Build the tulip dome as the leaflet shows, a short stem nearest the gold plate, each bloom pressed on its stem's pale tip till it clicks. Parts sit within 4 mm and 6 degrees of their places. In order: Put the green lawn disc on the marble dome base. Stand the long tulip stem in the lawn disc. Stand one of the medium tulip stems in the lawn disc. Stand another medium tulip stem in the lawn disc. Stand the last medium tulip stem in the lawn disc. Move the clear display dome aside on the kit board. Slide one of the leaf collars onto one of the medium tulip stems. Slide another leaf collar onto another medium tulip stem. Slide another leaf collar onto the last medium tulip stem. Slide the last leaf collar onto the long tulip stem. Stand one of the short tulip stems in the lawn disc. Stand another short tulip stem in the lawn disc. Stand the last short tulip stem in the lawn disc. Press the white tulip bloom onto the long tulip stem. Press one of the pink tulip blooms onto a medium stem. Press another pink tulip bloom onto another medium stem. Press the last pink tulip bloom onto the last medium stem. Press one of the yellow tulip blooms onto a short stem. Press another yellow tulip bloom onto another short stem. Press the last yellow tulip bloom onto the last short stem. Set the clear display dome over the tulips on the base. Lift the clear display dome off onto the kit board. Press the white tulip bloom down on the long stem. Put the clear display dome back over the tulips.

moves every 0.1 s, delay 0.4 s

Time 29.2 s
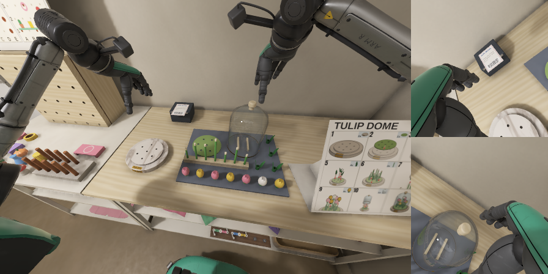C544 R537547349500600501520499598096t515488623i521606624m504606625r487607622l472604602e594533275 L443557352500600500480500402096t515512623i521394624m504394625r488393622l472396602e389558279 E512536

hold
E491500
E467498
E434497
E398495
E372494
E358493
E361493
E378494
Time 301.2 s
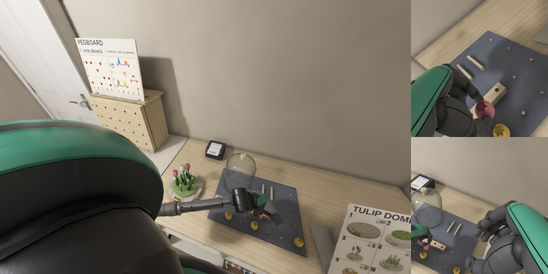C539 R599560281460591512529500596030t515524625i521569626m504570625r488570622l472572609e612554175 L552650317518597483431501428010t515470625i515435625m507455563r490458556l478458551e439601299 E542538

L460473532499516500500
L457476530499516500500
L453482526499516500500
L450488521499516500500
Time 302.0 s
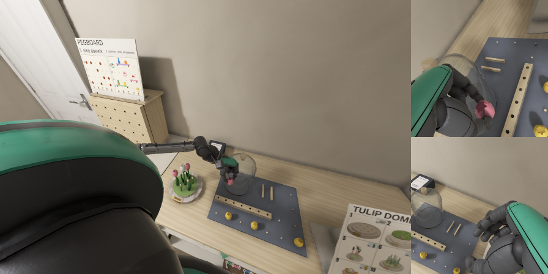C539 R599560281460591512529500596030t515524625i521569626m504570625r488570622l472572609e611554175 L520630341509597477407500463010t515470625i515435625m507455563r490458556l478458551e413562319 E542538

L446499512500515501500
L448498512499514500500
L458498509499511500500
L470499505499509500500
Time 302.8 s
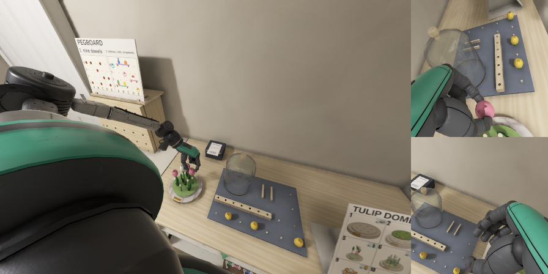C539 R599560281460591512529500596030t515524625i521569626m504570625r488570622l472572609e611554175 L479629350500597475400500500010t515470625i515435625m507455563r490458556l478458551e410529320 E542538

hold
L500501500
L500503500
L499505500
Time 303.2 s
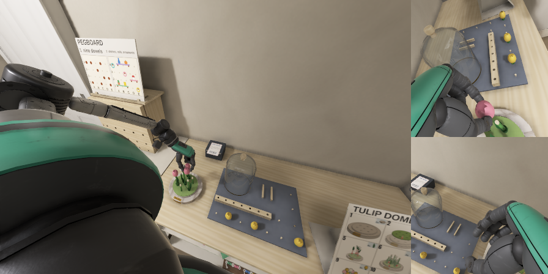C539 R599560281460591512529500596030t515524625i521569626m504570625r488570622l472572609e611554175 L477629350499597474400500503010t515470624i515435625m507455563r490458556l478458551e410529320 E542538

L499506500
L499506500
L500506500
L500506499
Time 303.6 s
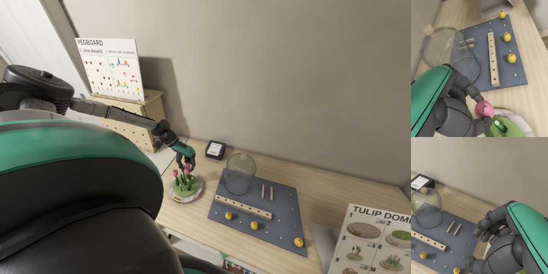C539 R599560281460591512529500596030t515524625i521569626m504570625r488570622l472572609e612554175 L477630350499597474400500503010t515470624i515435625m507455563r490457556l478458551e410530320 E542538

L500505499
L500505500
L500505500
L500506500
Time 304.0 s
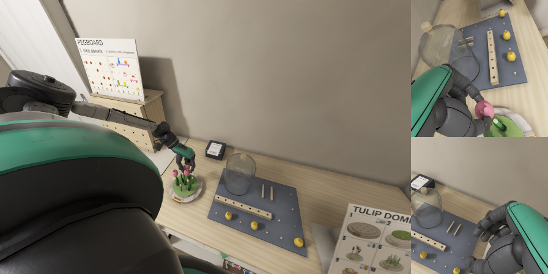C539 R599560281460591512529500596030t515524625i521569626m504570625r488570622l472572609e611554175 L477632350499597474400500503010t515470624i515435625m507455563r490457556l478458551e409533321 E542538

L499506500
L499506500
L500505499
L500505499
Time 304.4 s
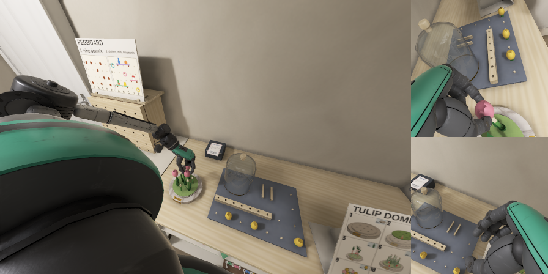C539 R599560281460591512529500596030t515524625i521569626m504570625r488570622l472572609e612554175 L477635350499597474400500503010t515470624i515435625m507455563r490457556l478458551e409535320 E542538

L500505500
L500506500
L500506500
L500505500
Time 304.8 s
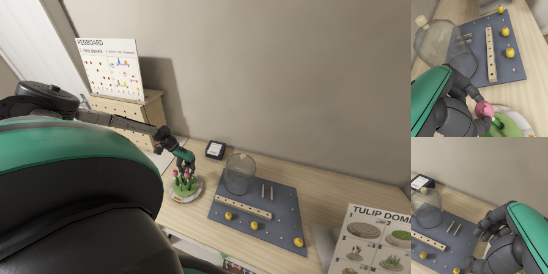C539 R599560281460591512529500596030t515524625i521569626m504570625r488570622l472572609e612554175 L476637350499597474400500503010t515470624i515435625m507455563r490457556l478458551e409537320 E542538

L500505500
L500505500
L500506500
L500504500
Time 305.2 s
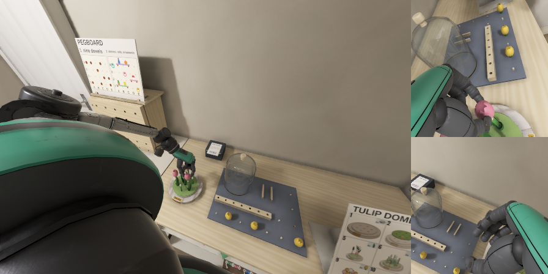C539 R599560281460591512529500596030t515524625i521569626m504570625r488570622l472572609e612554175 L476639350499597474400500503010t515470624i515435625m507455563r490457556l478458551e409540320 E542538

hold
hold
L499503500t501485496i502515496
L499506500t502475492i504524491m500500501r500500501l500500501
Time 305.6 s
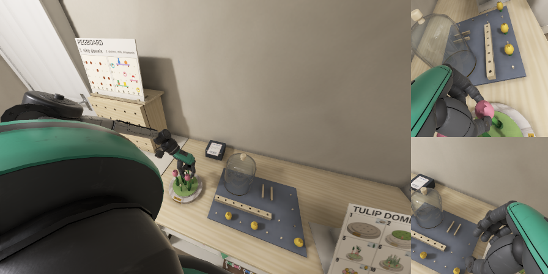C539 R599560281460591512529500596030t515524625i521569626m504570625r488570622l472572609e612554175 L476642350499597474400500503010t515470624i515435625m507455563r490457556l478458551e409543320 E542538

L499509500t504469488i506531487
L498509500t504469487i506531486
L496512499r500499499
L496514499t503469487m500499499l500500499
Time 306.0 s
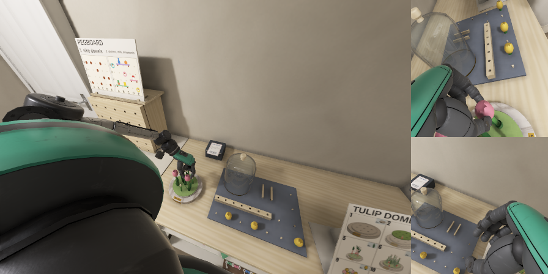C539 R599560281460591512529500596030t515524625i521569626m504570625r488570622l472572609e611554175 L476643350499597474400500503009t515470624i515435625m507455563r490457556l478458551e409544320 E542538

L496513499
hold
hold
L498507499t502471489i505527489l501500500
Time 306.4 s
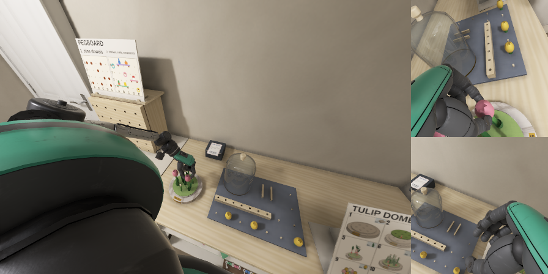C539 R599560281460591512529500596030t515524625i521569626m504570625r488570622l472572609e611554176 L476644351500597475400500503009t516469624i515436625m507455563r490457556l478458551e409546320 E542538

L499502499t501476492i504523492
L500501499t500480494i503519494
Lt500482495i503516495
Lt500484495i502515495
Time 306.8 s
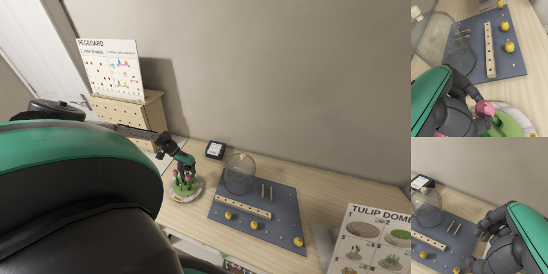C539 R599560281460591512529500596030t515524625i521569626m504570625r488570622l472572609e611554176 L476644351499597475400500503009t517470624i515436625m507454563r490457556l478458551e409546320 E542538

Lt500486496i502513496
hold
Lt500488497i502512497
L499502498i502511497
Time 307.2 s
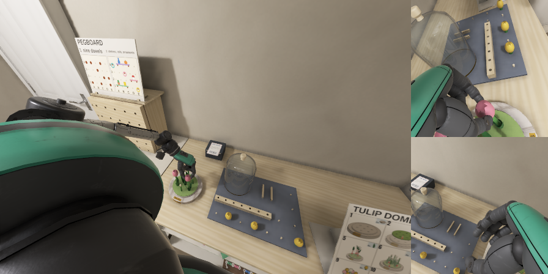C539 R599560281460591512529500596030t515524625i521569626m504570625r488570622l472572609e612554175 L477643351499597475400500503010t516470625i515436625m507455562r490457556l478458551e409545320 E542538

hold
Lt500488497
Lt500489497
hold
hold
